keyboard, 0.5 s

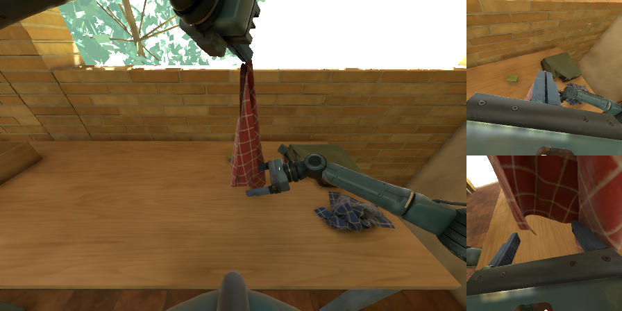R 58 387 381, -92 39 8, 8 -1 100, 94. L 24 19 377, 50 50 71, 82 0 -57, 2. Base. Head 0 36. Camera 516, 0 59 81, 100 0 0

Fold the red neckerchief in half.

L> x2
